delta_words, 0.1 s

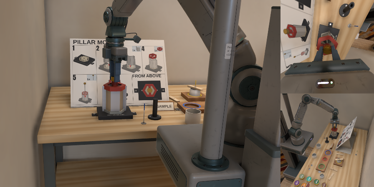R -86 271 1132, 0 100 0, 50 -1 -87, 27. Base. Camera 1239, 1 28 96, 100 -4 0

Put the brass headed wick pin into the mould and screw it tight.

R right 3 away 1 cw 28 tipright 1 close 8
